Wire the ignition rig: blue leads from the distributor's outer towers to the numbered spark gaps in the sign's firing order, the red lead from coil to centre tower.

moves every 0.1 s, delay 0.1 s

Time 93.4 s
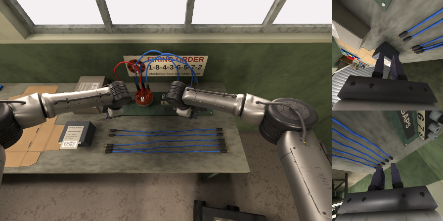C558 R539648335557582502532475592019e580584296 L431648333442582500536525410019e400576287 E500558

R550509483485489480500e507480500 L495509484486512518500
R547513483486489481500 L495514484486512517500
R541518484488490484500 L496519484488511516500
R534524485490491486500 L497524484489510515500
R529526487492493488500 L497526486490509513500
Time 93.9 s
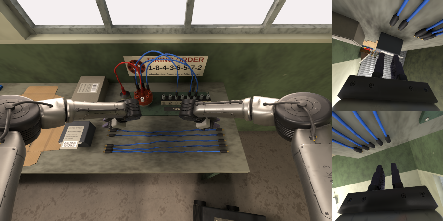C558 R562656326580559499507492599019e584582295 L429656325420559497510509401019e409581291 E500558

R525526488493494490500 L496525488492507510500
R519521491494495492500 L497521491494506508500
R513514494496496494500 L499515494496504505500
R506506498
hold
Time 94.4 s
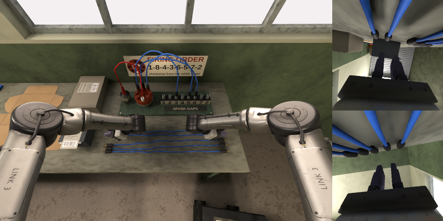C558 R572666322588548501499500600019e584588294 L428666320413549500500500400019e415589292 E500558

R499500500
L500500500
hold
hold
hold
R500506502 L500506502
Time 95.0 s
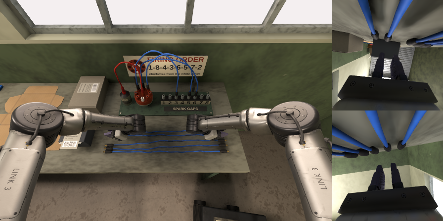C558 R571666322588548501499500600019e585588294 L428666321413549500501500400019e415589292 E500558

R500512504 L499512504
R500514504 L499514504
R500512503 L500513503
R501511502e493506501 L500511502
R501510501 L500510500
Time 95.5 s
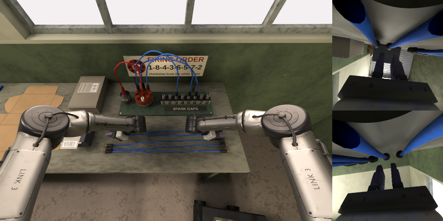C558 R571672324588548501499500600019e581593294 L428672322413549499501500400019e417593292 E500558

R500509500 L500510500
R499509500 L500509500
R500506500 L500505500
hold
hold
